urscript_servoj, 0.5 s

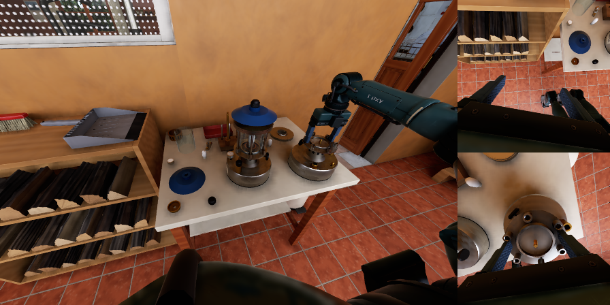R joints 92 62 -88 67 -90 93 13, 514 -487 141, 0 1 -100, -14 -99 -1, 92. L joints 140 99 -100 129 -77 102 19, 320 379 292, 41 -11 -91, -26 -97 0, 110. Torso joints 352. Base. Camera 112 -20 489, 75 -18 -64, -23 -97 0
servoj([1.6002, 1.0816, -1.5399, 1.1618, -1.5699, 1.6238, 0.2232]) # right
rq_move(42) # right
servoj([2.4514, 1.7251, -1.7434, 2.2597, -1.3474, 1.7719, 0.3388]) # left
rq_move(0) # left
set_torso([0.352])
set_base([0.000, 0.000, 0.0000])

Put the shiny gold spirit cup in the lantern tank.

servoj([1.6619, 1.1194, -1.5071, 1.3365, -1.5566, 1.7163, 0.3259]) # right
set_base([0.000, 0.000, -0.0001])
